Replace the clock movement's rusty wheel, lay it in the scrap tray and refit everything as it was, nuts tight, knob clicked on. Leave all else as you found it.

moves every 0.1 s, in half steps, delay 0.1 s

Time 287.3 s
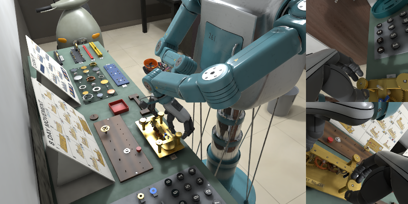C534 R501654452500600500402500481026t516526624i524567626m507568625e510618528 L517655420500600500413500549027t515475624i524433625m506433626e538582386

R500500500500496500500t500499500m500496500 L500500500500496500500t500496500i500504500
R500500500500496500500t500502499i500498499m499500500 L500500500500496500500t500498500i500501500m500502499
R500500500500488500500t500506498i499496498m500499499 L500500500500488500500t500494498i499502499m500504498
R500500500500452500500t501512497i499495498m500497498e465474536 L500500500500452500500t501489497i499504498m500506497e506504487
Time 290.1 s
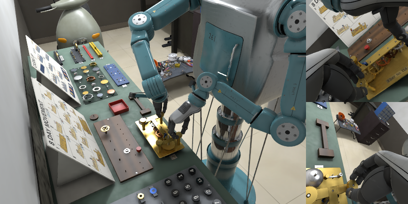C534 R501655452500600500525500597017t516531624i524562625m506563624e485576488 L517654420500600501581500558017t514470624i524438625m506438625e595624392

hold
hold
R500498500502502501500t499507498i499495499 Lt503491498
R500498500502504501500t500503500i500498500m500499500 L499500502499504497500t501497499i500501499m500502499
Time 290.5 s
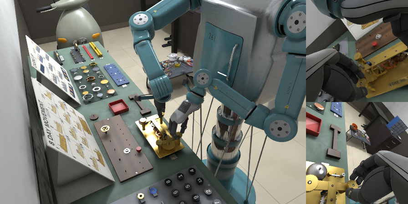C534 R501655452500600500512500599017t516531624i524562625m506563624e485576487 L517654420499600500573500568017t514470624i524438625m506438625e594625396

R500500500500504500500t500499500i500501500m500501500 Lt500501500i500499500m500499500
R500500500500510500500t500499500i500501500 L499500502500512500500t500501500
R500500500500546500500t500498500i500502500m500502500 L499500502500548500500t500501500i500498500m500498500e513482443
R500500500500586500500t500498500i500503500m500503500 L502502501501586498500t500502500i500497500m500497500
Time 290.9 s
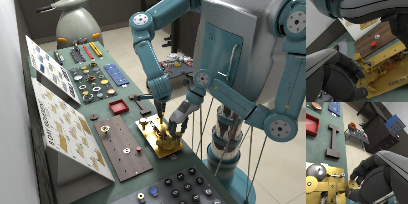C534 R501655452500600500517500599020t516529624i524564625m506564624e485576487 L517654420500600500576500565020t514472624i524437625m506437626e594625395

R500500500500604500500t500498500e479514551 L501502498501604498500t500504500i500495500m500496500
R500500500500608500500 L500500500500608500500t500504500
R500500500500608500500i500502500m500501500 L502500501500610500500t500502500i500497500m500497500
R499500502500608500500t500499500i500502500m500501500e477508586 L502502501501610498500t501500500m500495501
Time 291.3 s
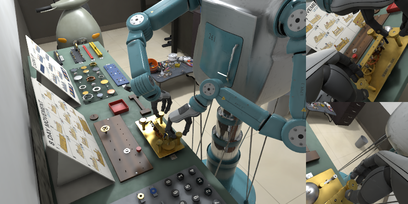C534 R501655452500600500576500565025t516527624i524566625m506567625e482580497 L517654420500600499600500502026t514475624i524433625m506436625e596615373

R499500502500608500500t499498500m500502501 L501502498501610498500
R500500500500608500500 L499500497503608499500m500499500
R500502500500606500500e492502599 L499500497503606499500
R499500502499602502500 L497500498501604498500
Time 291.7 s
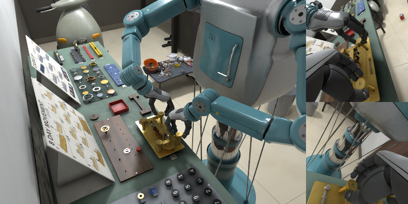C534 R501655452500600501600500491028t515525624i524568625m506568625e478582516 L517655421500600499571500430029t515475624i524432625m506431626e589600358

R501500503499598502500 L497498501501600498500m501500500
R502502501500594500500e501488572 L499498502501596498500
R502500501498590499500e510502563 L500500500501592498500
R503498499498586499500e529536564 L500500500500588500500
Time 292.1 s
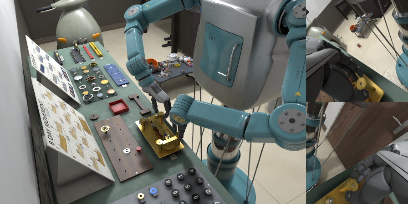C534 R501655452499600501569501427028t515525624i524568625m506569625e478580533 L517655420500600500506500400029t515475624i524432625m506431626e573593358

R504500498498586499500e553574564 L500500500500588500500
R500502500500594500500e572594555 L500500500500594500500
R497502501502602501500 L500500500500600500500
R497500501501608503500 L499500502500604500500
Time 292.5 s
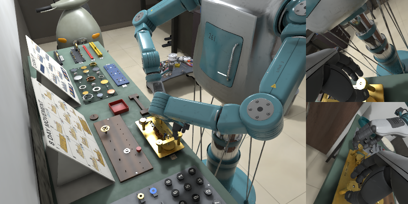C534 R502655452501600501511500401029t515525624i524568625m506569625e487593546 L517655420500600500443500418029t515475624i524432625m507431626e558591367

R497498498499610502500 L499500502500606500500
R498500499499610502500 L500500500499608502500
R500502500501610503500 L500500500499608502500e449470549
R500500500502610501500 L500500500499608502500e451460542
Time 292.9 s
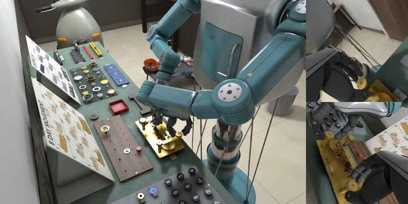C534 R501654452501600500438500421029t515525624i524568625m506569625e502610544 L517654420500600501402500481029t515475624i524432625m507431626e545589379

R500500500502606501500 L498500499500604500500
R503502499503570502500 L500500500498568499500
R506502499504528501500 L500500500500526500500
R503502499503506499500 L500500500500504500500
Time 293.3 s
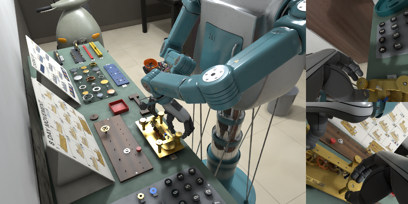C534 R501654452500600499402500479029t515525624i524568625m506569625e517621529 L517654420500600500412500547029t515475624i524432625m507431626e538582386

hold
hold
R500500500
Rt500502500i500497500m500497500 Lt501498500i500502500m500503500
R500500500500498500500t500504500i500495500m500495500 Lt501495500i500504500m500506500
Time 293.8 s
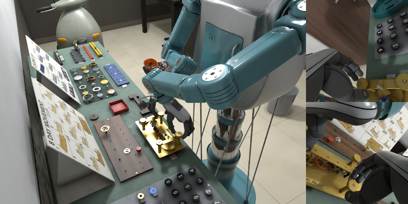C534 R501655452500600500402500482028t515525624i524568625m506569625e517622528 L517654420500600500413500549029t515475624i524432625m507431626e538582386

R500500500500496500500t500504500i500495500m500495500 L502502501500496500500i500504500
R500500500500496500500t500504500i500495500m500495500 Lt500496500i500504500m500506500
R499500502500496500500t500503500m500496500 L501500498500496500500t500499500i500504500
R500500500500496500500m500498499 L501500498500496500500t500498499i500501500m500502499
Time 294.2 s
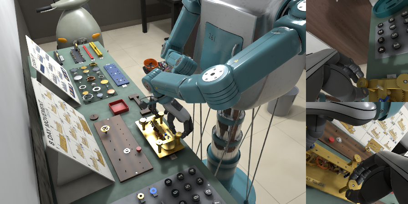C534 R501655452500600500402500479020t515528624i524563626m506563626e517621529 L517655421500600500412500547020t515472624i524436625m507437626e538583386

R500500500500492500500t500506498i499497499m500497498 L500500500500490500500t500493498i500501499m500502498
R500500500500458500500t501511497i499495498m500496497 L500500500500458500500t501489497i499502499m500504498
R500500500500418500500e440456568 L500500500500418500500i499503499e520510475
R500500500500396500500t500511497i499494498m500494498 L500500500500398500500t502489497i499504499m499505498
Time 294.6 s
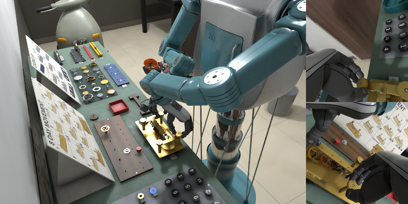C534 R501655452500600500409500459017t516529624i524562625m506562625e515620532 L517655420500600500404500527018t515471624i524437625m507438625e539584385

R500500500498390499500 L501500498500392500500
R500498500499390497500m500495499 L501500498500390500500m499505498
R500500500499392497500 L501500498500392500500e558514438
R500500500499394497500 L501500498500396500500
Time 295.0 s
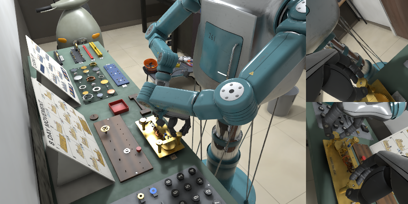C534 R501655452500600501465501406017t516530624i524561625m507562625e499606546 L517655420500600499413500451017t515470624i523437625m506439625e547587375

R499500502498398499500 L502500501502398501500
R499500502498404499500e435424464 L502500501502402501500
R497500501501408498500 L503500499503406499500e571504450
R497500501501406498500 L502500501500406500500
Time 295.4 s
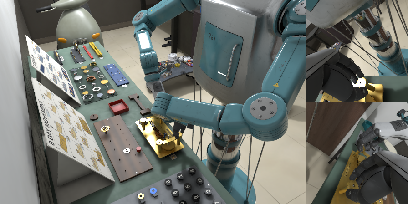C534 R501655452499600500536500407017t516530624i524561625m507562625e485590544 L517655420500600499468499405017t515470624i523437625m506439625e561590363

R498498499500400500500 L502500501500400500500
R498498499498394499500 L502500501502396501500
R500500500499394497500 L503500502502396501500e586538492
R500498500501394498500 L502500504502396501500e589562516
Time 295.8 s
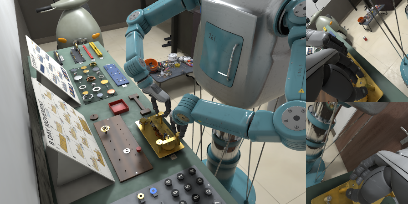C534 R501655452500600500589500454017t516530624i524562625m507562625e480585530 L517655420501600499539499408017t515470624i523437625m506439625e576590355

R501498498502392501500 L502500504500394500500
R501500498502390501500 L502500504499392502500
R500498500500390500500 L501500503499390502500
R501498498500390500500e517478409 L501498503501390503500
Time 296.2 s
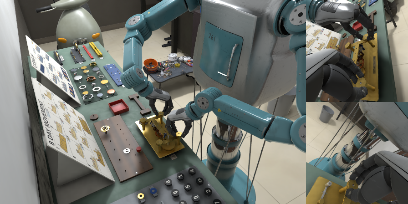C534 R501655452500600499595500530017t516530624i524562625m507562625e480585510 L517655420501600500592499461017t514470624i523437625m506438625e591603360

R501498498502392501500 L501498503499390502500
R500498500502392501500e519476428 L499500502499390502500
R500498500502390501500 L499500502499390502500
R500498500502402501500 L499498502497404501500
